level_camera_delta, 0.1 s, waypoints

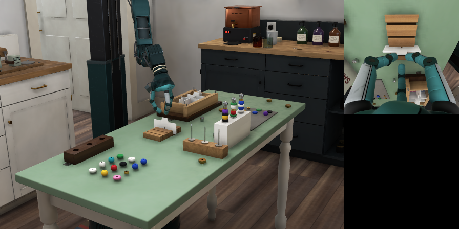R -44 538 1765, 4 100 6, -39 -4 92, 22, tips 0 -20 153, 16 9 153, -17 10 152. Base. Camera 644, -1 30 95, 100 2 0

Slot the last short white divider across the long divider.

R499500499500500500499i500500500m500500500 B500500500
